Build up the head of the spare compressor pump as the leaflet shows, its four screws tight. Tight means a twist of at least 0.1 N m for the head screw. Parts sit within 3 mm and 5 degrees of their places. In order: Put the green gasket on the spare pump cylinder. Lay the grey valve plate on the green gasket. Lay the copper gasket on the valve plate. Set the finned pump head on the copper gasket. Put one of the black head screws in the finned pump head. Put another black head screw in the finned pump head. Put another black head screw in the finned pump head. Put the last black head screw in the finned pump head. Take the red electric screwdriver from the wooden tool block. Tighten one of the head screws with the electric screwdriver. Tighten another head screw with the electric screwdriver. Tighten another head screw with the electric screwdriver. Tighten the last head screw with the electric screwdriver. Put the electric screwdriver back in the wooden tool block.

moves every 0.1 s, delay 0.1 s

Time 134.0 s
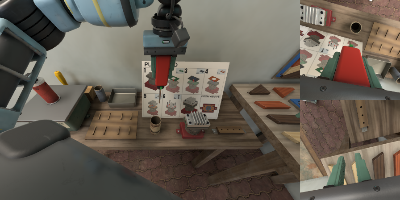C548 R630578297499600500502500600022e634541222 L509556331500600499400500500042e434516324 E524547

L453498525e461507496
L452498526e461508494
L452498526e463507492
L452498526
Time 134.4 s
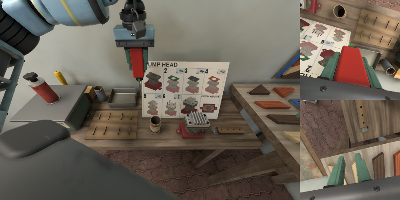C548 R630578297499600500502500600022e634541222 L488555342500600499400500500042e417519321 E524547

L452498525
L453498525
L453498525
L452498526
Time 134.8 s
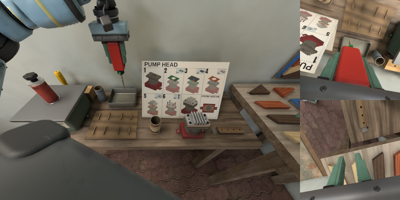C548 R630578297499600500502500600022e634541222 L468555353500600499400500500042e405523318 E524547

L452498525501500501500e479503489
L452499524
L451501523
L451504521
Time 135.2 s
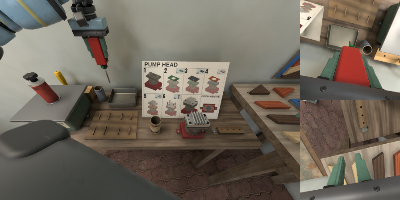C548 R630578297499600500502500600022e634541222 L447555364500600500400500500042e396526314 E524547

L450506519
L449508517
L450511515
L450513514500501500500
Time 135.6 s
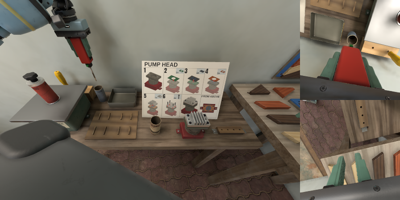C548 R630578297499600500502500600022e634541222 L425559372500600500400500500042e390530310 E524547

L450514512e487504489
L451515510
L456514509501501501500
L464514508
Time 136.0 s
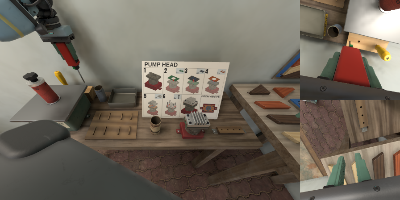C548 R630578297500600500502500600022e634541222 L403567377500600500400500502042e385532306 E524547

L479514505
L491513502
L498508500
L500502500
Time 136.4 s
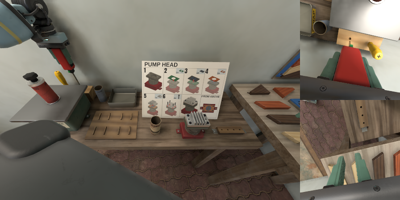C548 R630578297500600500502500600022e634541222 L399571378500600500400500502042e384535305 E524547

hold
hold
L500505500
L500512501
L500516501
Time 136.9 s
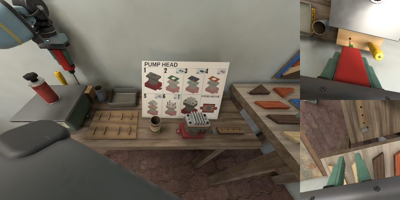C548 R630578297500600500502500600022e634541222 L399574378500600500400500502042e383535305 E524547

L500516500
L500516500
L500517500
L501522500
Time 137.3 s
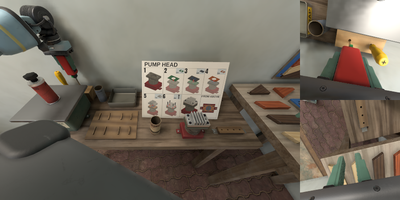C548 R630578297500600500502500600022e634541222 L399582378500600499400500502042e383538305 E524547

L500528501
L500527501
L500522501
L500515501
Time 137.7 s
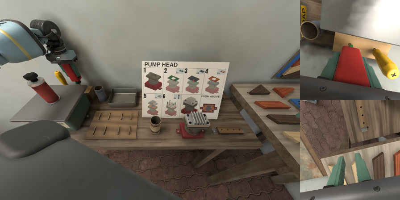C548 R630578297500600500502500600022e634541222 L399593378500600499400500502042e382541304 E524547

L500510501
L500504501
hold
hold
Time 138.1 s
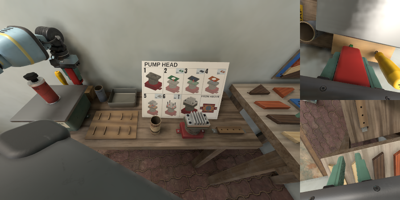C548 R630578297499600500502500600022e634541223 L399595378499600499400499502042e382541304 E524547

hold
hold
hold
hold
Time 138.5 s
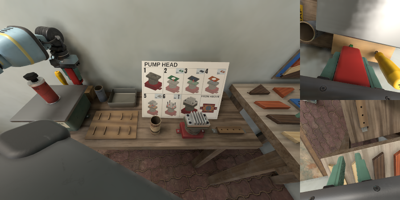C548 R630578297499600500502500600022e634541223 L399595378499600499400499502042e382541304 E524547

hold
hold
hold
hold
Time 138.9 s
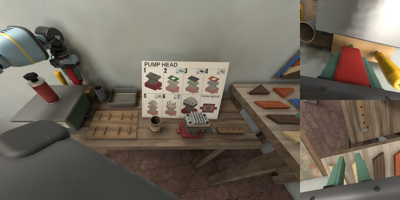C548 R630578297499600500502500600022e634541223 L399595378499600499400499502042e382541304 E524547

hold
hold
hold
hold
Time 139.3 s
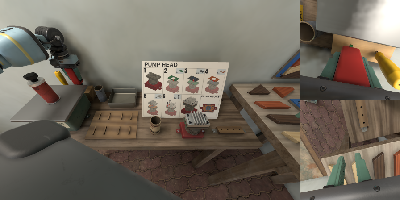C548 R630578297499600500502500600022e634541223 L399595378499600499400499502042e382541304 E524547

hold
hold
hold
hold
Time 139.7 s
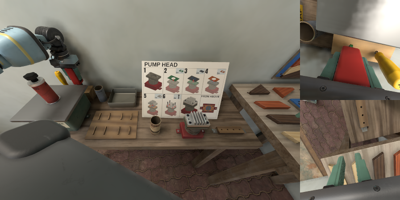C548 R630578297499600500502500600022e634541223 L399595378499600499400499502042e382541304 E524547

hold
hold
hold
hold
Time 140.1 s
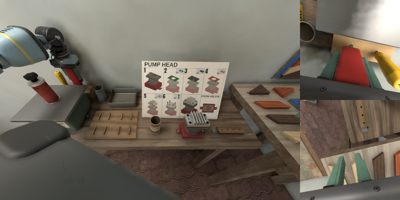C548 R630578297499600500502500600022e634541223 L399595378499600499400499502042e382541304 E524547

hold
hold
hold
hold
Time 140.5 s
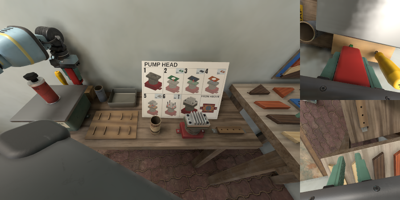C548 R630578297499600500502500600022e634541223 L399595378499600499400499502042e382541304 E524547

hold
hold
hold
hold
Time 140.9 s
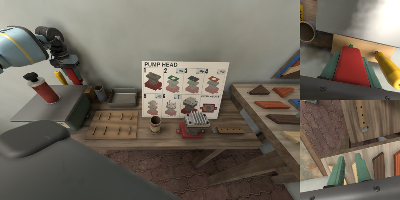C548 R630578297499600500502500600022e634541223 L399595378499600499400499502042e382541304 E524547

hold
hold
hold
hold
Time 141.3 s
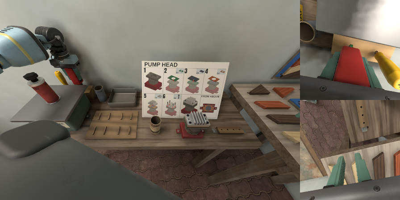C548 R630578297499600500502500600022e634541223 L399595378499600499400499502042e382541304 E524547

hold
hold
hold
hold
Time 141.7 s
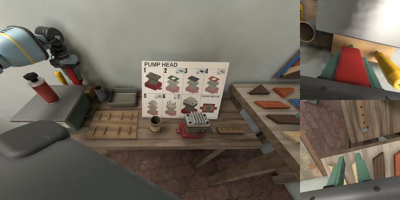C548 R630578297499600500502500600022e634541223 L399595378499600499400499502042e382541304 E524547

hold
hold
L500500501500500500500
hold
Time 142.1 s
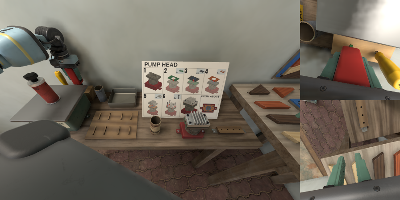C548 R630578297499600500502500600022e634541223 L399595378499600499400499502042e382541304 E524547

hold
hold
L500499500
L500499500500500500500
hold
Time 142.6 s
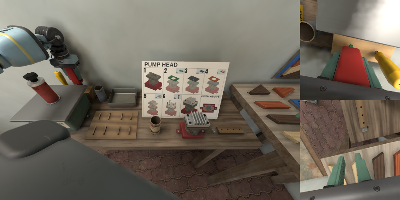C548 R630578297500600500502500600022e634541222 L399595378499600499400499502042e382541304 E524547

hold
L500500500500500500520
hold
hold
hold
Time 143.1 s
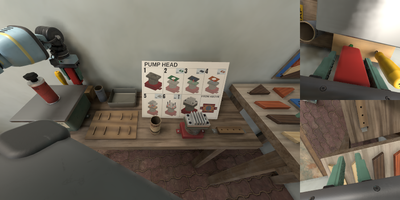C548 R630578297500600500502500600022e634541222 L399595378499600499400499502062e382541304 E524547

hold
L500496500501500500500
L500490499
L500478498
L500466498
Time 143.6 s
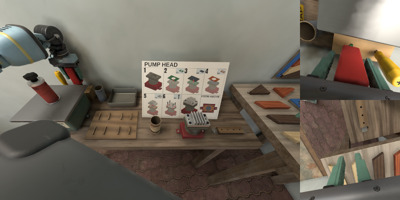C548 R630578297499600500502500600022e634541222 L399592378499600499400499502062e381540304 E524547

L500459496
L500457494
L500462487
L499471478
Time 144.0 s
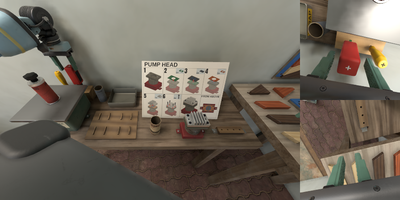C548 R630578297499600500502500600022e634541222 L399573375500600500400500502062e381537303 E524547

L499482477
L499488482
L500495490
L500499496
